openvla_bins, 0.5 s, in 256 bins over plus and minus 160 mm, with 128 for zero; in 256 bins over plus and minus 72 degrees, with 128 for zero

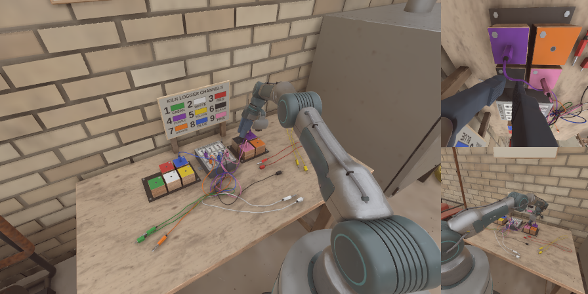R 115 -66 1108, -33 80 50, 21 58 -79, 18. Base. Camera 760, -3 -77 -64

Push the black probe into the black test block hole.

124 125 124 131 138 114 51 128 128 128
